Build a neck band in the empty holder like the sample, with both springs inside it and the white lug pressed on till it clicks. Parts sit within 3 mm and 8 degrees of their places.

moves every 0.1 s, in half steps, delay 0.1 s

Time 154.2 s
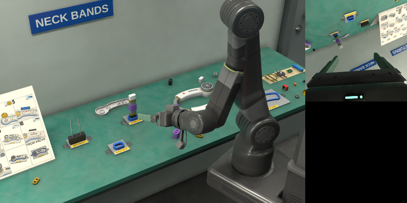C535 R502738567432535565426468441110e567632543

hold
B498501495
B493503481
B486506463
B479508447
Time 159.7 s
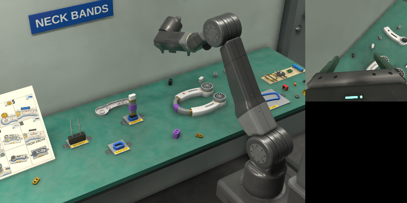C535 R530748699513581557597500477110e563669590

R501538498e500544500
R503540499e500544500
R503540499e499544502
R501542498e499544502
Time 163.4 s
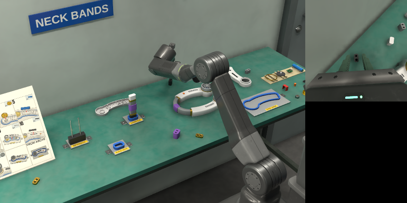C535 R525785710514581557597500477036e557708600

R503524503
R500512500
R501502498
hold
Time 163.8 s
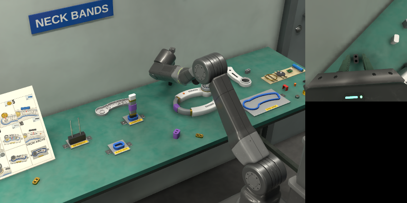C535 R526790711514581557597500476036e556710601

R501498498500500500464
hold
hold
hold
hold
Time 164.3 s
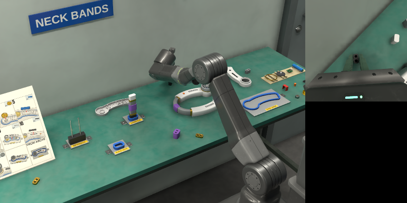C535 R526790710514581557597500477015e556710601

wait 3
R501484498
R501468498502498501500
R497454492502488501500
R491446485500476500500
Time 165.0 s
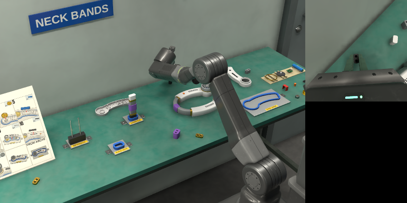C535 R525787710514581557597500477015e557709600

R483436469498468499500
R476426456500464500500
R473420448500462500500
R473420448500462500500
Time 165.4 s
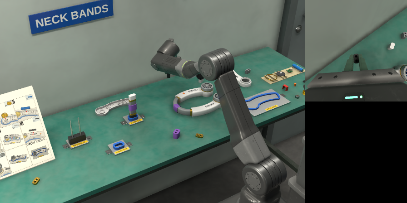C535 R521772703499581559600499502015e563697589

R472426446500462500500
R470432443500462500500
R468440438497462501500
R468448433498464499500
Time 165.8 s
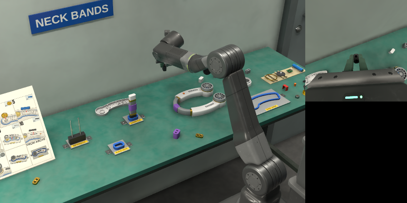C535 R516758693485580557596499526015e568691581

R465458430500464500500
R465466426500462500500
R463476420500462500500
R461484415500462500500
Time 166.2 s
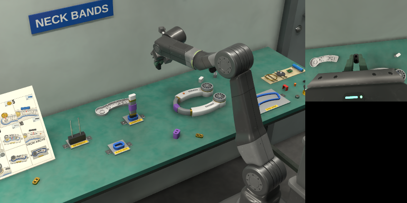C535 R507748677469581550584499554015e574684569

R460490412498462499500
R459496410498462499500
R460500408499464502500
R460498408499464502500
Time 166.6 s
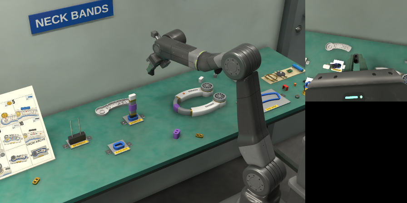C535 R498747658457581539566499575015e577680561

R460496408500462500500
R460498408500462500500
R460498408500462500500
R461500406498462499500
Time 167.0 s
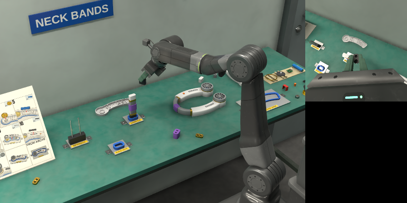C535 R490747641448581528546499589015e579679556

R462502409498462499500
R463506411500462500500
R466514415499462502500
R468524418499462502500
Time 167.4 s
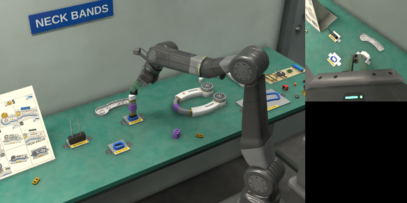C535 R481748620442581511516498599015e580678551

R471534426500462500500
R474544430500462500500
R475554434500462500500
R477564439500464500500
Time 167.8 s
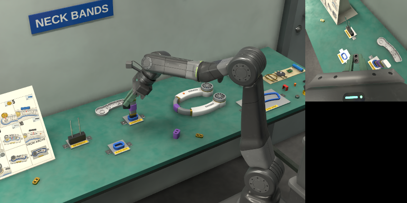C535 R475755606441581497492498600015e578678551

R479570443500464500500
R483572444500464500500
R486564452500468500500
R489554460500474500500
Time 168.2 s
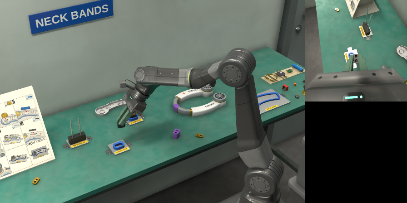C535 R470770593445581481466498594015e570681554

R494540473500480500500
R498528486500486500500
R501518494
R501510498499496502500
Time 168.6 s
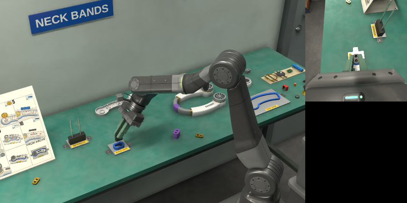C535 R468780587449581473451498587015e563684556

R503504499
hold
hold
hold
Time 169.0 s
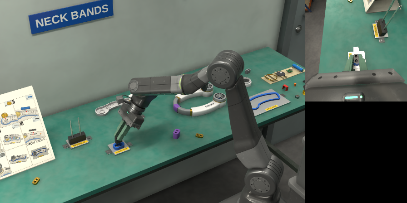C535 R468781587448581472450498587015e563684557

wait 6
R502510501499500497500
R502522501
R502528501
R502524501
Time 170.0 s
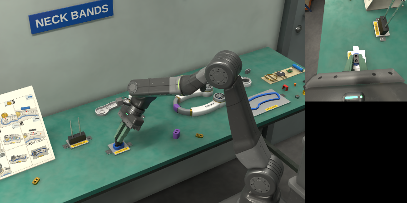C535 R468785587449581471450499586015e561685558

R502516501
R503510499
R503504499
R503502499500500500517
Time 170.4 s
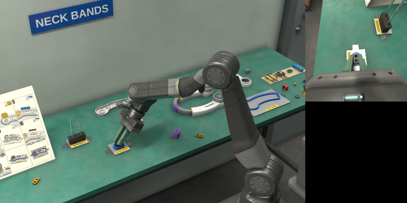C535 R468788587449581471450499587015e559686558

hold
hold
hold
hold
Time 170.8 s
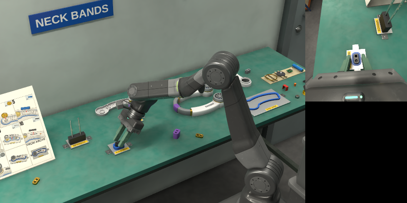C535 R468788587449581471450499587032e559686559

hold
R505482502
R505464502500502500520
R492450494499508502500
R471448481499518502500
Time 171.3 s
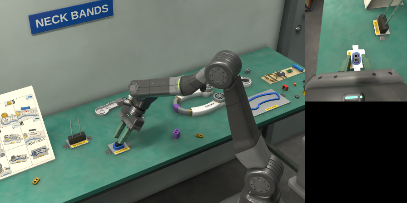C535 R467782587448581472452499588036e562685557

R446464463500524500500
R427486448500526500500
R414498442500526500500
R414498442499526502500
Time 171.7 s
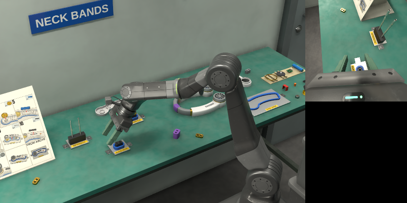C535 R453778578444581482469500595052e558685550

R416498443499526502500
R416498443499526502500
R416498443499526502500
R416498443501526503500
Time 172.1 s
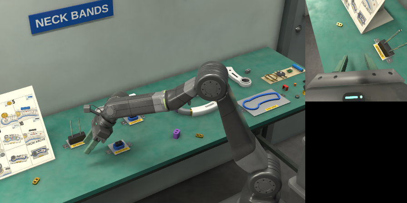C535 R434778566442581493487500599052e548690544

R417498446501526503500
R418498444499526502500
R416498443499526502500
R416498443499526502500
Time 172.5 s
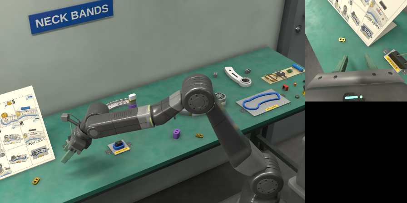C535 R416778554441581504506499600052e536698536

R418498444499526502500
R422500448499526502500
R439514460501522503500
R459528473501518503500
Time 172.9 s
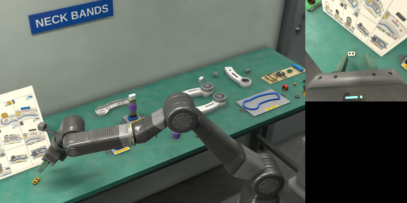C535 R399779543442580515524500597052e523711528

R480530485499510502500
R493526495499506502500
R500516500
R501510498
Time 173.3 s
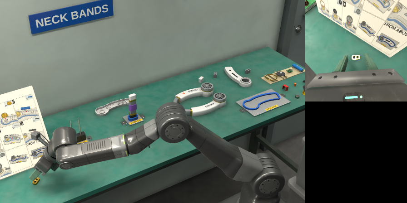C535 R396784541443580518530500595052e519715526

R501504498
hold
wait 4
R504498502
hold
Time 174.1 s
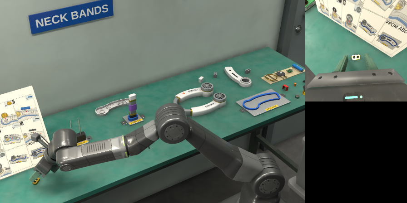C535 R396786541442580518530500595052e519716526

hold
hold
R497514501
R493530501
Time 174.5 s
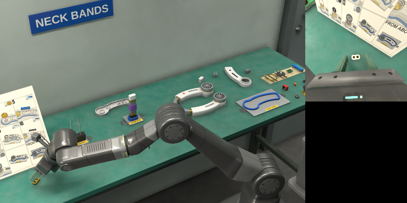C535 R396786541442580518530500595052e519716526

R490534502
R493524501
R497512501
hold
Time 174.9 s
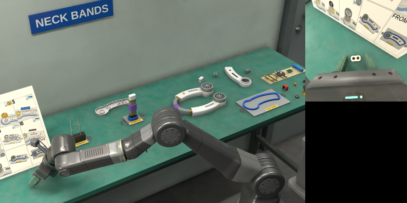C535 R394793542443580518530500595052e516720526

hold
R503498499500500500460
R503498499500500500460
R503498499500500500460
hold
